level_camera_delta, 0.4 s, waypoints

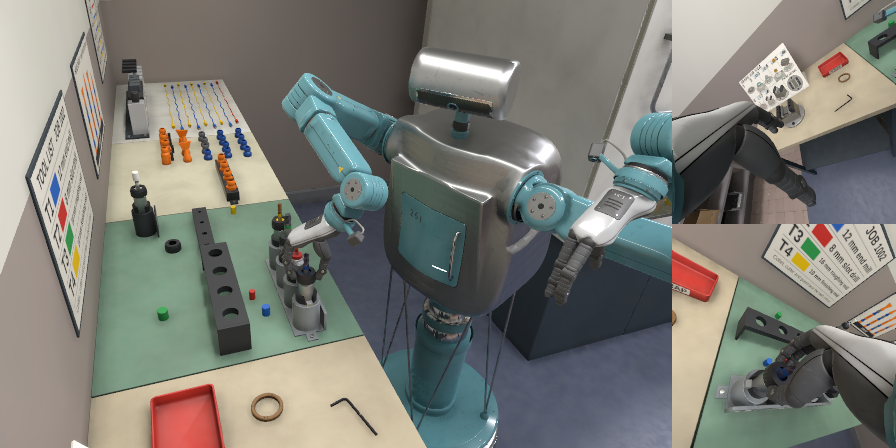R -37 614 806, 0 100 0, -98 0 19, 34, tips 14 22 124, 24 71 125, 7 71 125. L 365 423 566, 0 100 0, 77 0 63, 96, tips 15 12 123, 21 -106 124, 4 -106 125. Base. Camera 1604, 2 52 85, 100 -4 0

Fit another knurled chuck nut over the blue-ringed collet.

R500501500500468499503t500499500i500501500m500501500 L500500500 B500500500
